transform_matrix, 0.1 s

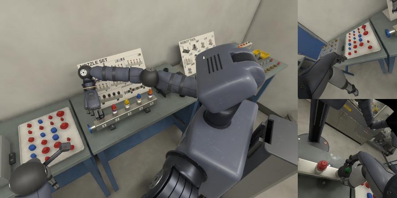R 567 57 123, 0 0 -100, -78 62 0, 36, tips 15 17 125, 24 69 126, 6 69 126, -10 40 66, -21 39 59. L 470 390 168, 0 0 -100, -100 0 0, 96, tips 15 12 123, 21 -106 124, 4 -106 125, -13 -107 122, -28 -104 102. Base. Camera 56 359 761, 39 -60 -70, -83 -56 1
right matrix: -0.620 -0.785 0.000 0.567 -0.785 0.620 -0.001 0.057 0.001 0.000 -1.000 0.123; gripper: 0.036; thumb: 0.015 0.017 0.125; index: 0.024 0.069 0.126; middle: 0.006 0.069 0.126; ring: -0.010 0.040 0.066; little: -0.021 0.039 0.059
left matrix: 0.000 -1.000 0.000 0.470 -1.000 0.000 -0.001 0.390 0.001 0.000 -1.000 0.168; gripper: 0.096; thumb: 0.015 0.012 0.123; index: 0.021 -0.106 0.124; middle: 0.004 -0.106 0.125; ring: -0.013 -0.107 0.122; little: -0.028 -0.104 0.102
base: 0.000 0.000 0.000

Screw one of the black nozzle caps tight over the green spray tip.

right matrix: -0.758 -0.652 -0.001 0.569 -0.652 0.758 -0.001 0.056 0.001 0.000 -1.000 0.123; gripper: 0.019; thumb: 0.017 0.040 0.120; index: 0.023 0.058 0.122; middle: 0.006 0.062 0.122; ring: -0.010 0.040 0.063; little: -0.021 0.039 0.057
left matrix: 0.000 -1.000 -0.001 0.471 -1.000 0.000 -0.001 0.389 0.001 0.001 -1.000 0.168
